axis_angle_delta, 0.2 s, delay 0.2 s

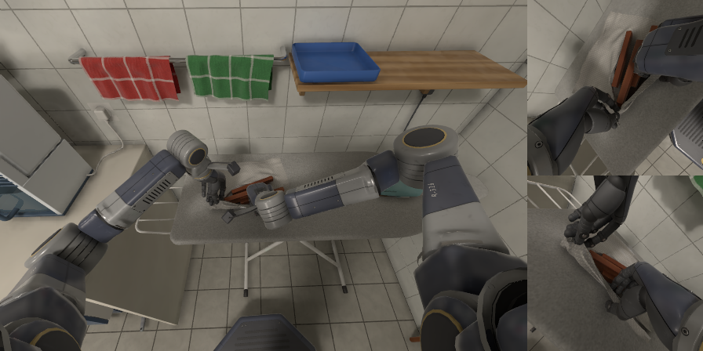R 473 -2 899, 10 2 -100, 97 21 10, 22, tips 15 28 124, 21 65 125, 4 65 125, -12 67 122, -28 68 109. L 476 122 937, -40 14 -91, -86 29 43, 0, tips 17 -55 120, 21 -68 125, 5 -40 122, -13 -53 122, -28 -55 109. Base. Camera 110 -5 1494, 64 -4 -77, -7 -100 0

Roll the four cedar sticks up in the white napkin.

right position: 0.1 -0.1 -0.2; rotation: -0.11 0.99 -0.03 0.4; gripper: 1.6; thumb: 0.0 0.5 0.0; index: 0.0 -0.5 0.0; middle: 0.0 -0.3 0.0; ring: 0.0 -0.5 0.0; little: 0.0 -0.5 0.0
left position: 0.1 -0.1 0.0; thumb: 0.2 -1.6 -0.9; index: -0.1 1.2 -0.3; middle: 0.0 0.1 0.0; ring: 0.0 0.0 0.0; little: 0.0 0.0 0.0
base: 0.0 0.0 0.0
